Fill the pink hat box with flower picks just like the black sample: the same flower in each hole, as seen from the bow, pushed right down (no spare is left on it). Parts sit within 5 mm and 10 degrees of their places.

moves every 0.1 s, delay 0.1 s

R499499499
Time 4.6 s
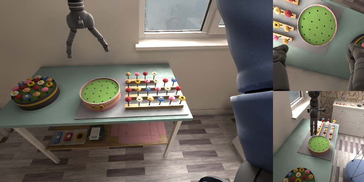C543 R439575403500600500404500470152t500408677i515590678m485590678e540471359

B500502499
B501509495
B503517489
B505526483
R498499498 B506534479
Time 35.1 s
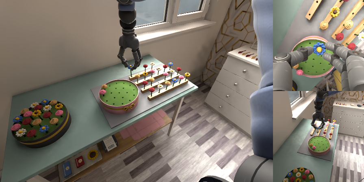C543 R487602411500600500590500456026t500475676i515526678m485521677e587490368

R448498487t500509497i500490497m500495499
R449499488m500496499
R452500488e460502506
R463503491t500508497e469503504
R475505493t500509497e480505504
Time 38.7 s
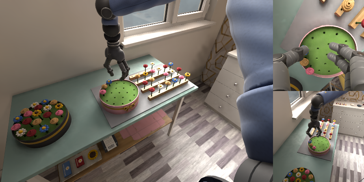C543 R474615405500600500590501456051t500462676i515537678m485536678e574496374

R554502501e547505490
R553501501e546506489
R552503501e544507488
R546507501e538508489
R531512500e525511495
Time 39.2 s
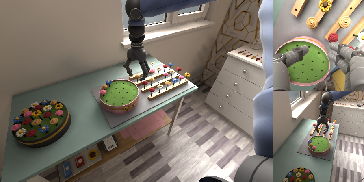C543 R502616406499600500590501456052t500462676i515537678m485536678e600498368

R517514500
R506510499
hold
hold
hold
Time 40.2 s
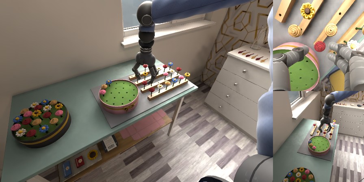C543 R512624406500600500590500456045t500466676i515533678m485533678e607503367

R500506499t500505499i500496499m500496499
Rt500511496i500491497m500492497
Rt500517493i500486495m500487495
Rt500515495i500487496m500489497
R499497499t500512497i500488497m500491498
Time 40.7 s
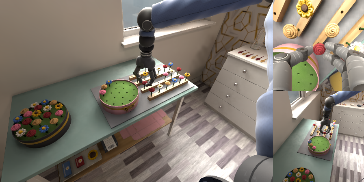C543 R512628406500600500590500456027t500475675i515525678m485523677e607505368

R499488499
R499475499t500512496
R498461498i500489497m500492498e500482491
R493453499t500511496i500490497m500493498e496476490
R481454500e485477495
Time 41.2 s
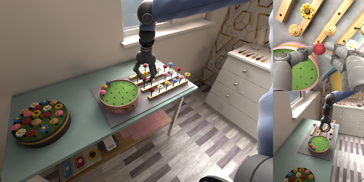C543 R512619406500600500590500456026t500475676i515525678m485523677e608500365

R469461502t500512495i500488496m500492497e473480501
R457474504t500513495m500491497
R449487505t500512496i500489496m500492497
R447495505t500510497i500490497m500493498
R447498504m500494498e452499513
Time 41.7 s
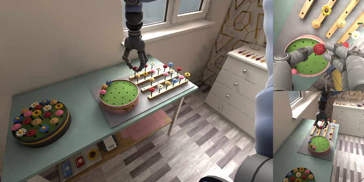C543 R495602408500600500590500456026t500475676i515525678m485523677e592490367

R449499503t500512496i500489497m500492498e454499510
R452500502t500511496i500490497m500493498
R463503502t500513495i500488496m500492497
R476505502t500511496i500490497m500493498
R488504500t500513496i500488497m500492498
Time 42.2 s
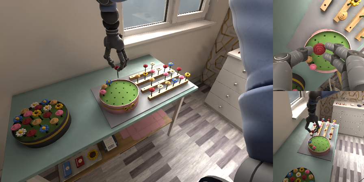C543 R470603411501600500590499456026t500475676i515525678m485523677e568490372

Rt500510497i500490497m500494498
hold
hold
hold
hold
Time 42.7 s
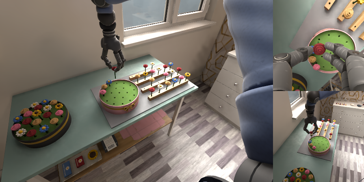C543 R467604411500600500590500456027t500475676i515525678m485523677e566491373

R501508498
R502517497
R502521498
R501518499
R500516498
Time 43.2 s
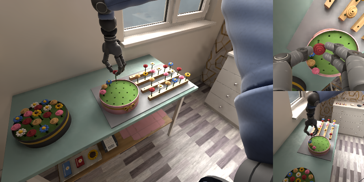C543 R467611410500600500590500456027t500475676i515525678m485523677e566494374

R499515498
R499517499
R498520499e496512506
R498520499e496511505
R498517499
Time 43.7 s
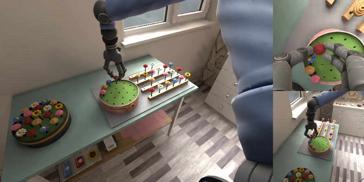C543 R467621410500600500590500456027t500475676i515525678m485523677e565500377

R499510499
hold
Rt500512496i500489497m500493498
Rt500515495i500487496m500491497
R499502499t500516494i500486496m500489497
